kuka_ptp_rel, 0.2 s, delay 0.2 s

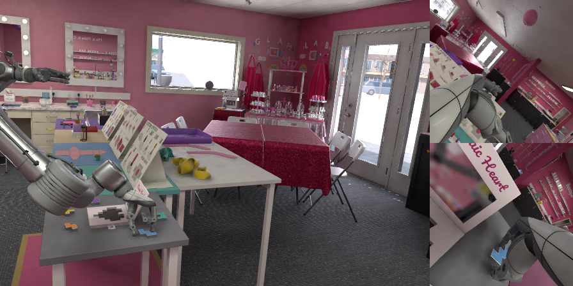R joints 24 55 -59 108 6 -84 77, 561 -387 816, -8 -33 -94, 94 -33 4, 28, tips 13 16 134, 16 75 136, 7 46 80, -11 43 72. L joints 9 48 25 121 -92 55 -117, 519 281 1290, 29 -94 -17, -96 -28 -9, 104, tips 9 10 133, 25 -112 135, 7 -113 135, -11 -113 131. Torso joints 800. Base. Camera -65 -1308 1371, 70 69 -21, 71 -70 7

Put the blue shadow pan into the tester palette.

R: GRIP(6.9)
R: SET_thumb({thumb_x 0.3, thumb_y 2.7, thumb_z 0.1})
R: SET_index({index_x 0.1, index_y -4.0, index_z 0.1})
